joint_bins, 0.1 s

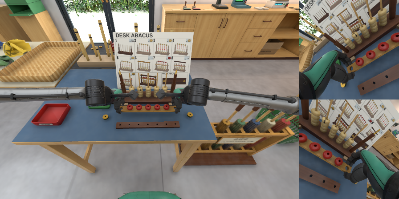R joints 87 52 -93 122 41 -74 78, 494 -120 54, -1 0 -100, 100 0 -1, 23, tips 15 27 125, 24 66 125, 6 66 126, -10 42 56, -22 41 51. L joints 103 53 -110 123 44 -66 84, 491 137 53, -1 0 -100, -100 -1 1, 23, tips 15 -28 124, 23 -66 125, 6 -66 125, -10 -43 56, -22 -42 51. Torso joints 207. Base. Camera 159 0 474, 68 0 -74, 0 -100 0

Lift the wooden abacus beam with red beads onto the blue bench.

124 127 126 125 124 131 129 22 128 128 128 128 128 128 128 128 128 128 128 128 128 128 128 124 127 127 125 123 130 130 23 128 128 128 128 128 128 128 128 128 128 128 128 128 128 128 128 128 128 128
